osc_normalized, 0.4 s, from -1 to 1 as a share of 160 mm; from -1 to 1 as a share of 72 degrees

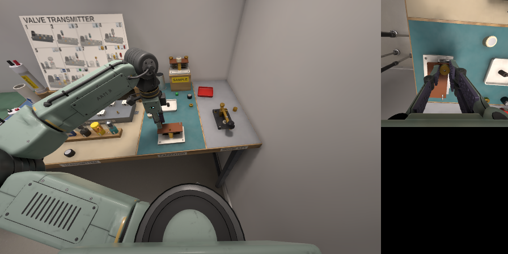R 598 129 80, 0 -1 -100, 99 16 0, 20. Base. Camera 233 -1 482, 64 -1 -76, -1 -100 0

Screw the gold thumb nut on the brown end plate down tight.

[0.000, 0.000, 0.000, 0.000, 0.001, -0.037, 1.00, 0.000, 0.000, 0.000]
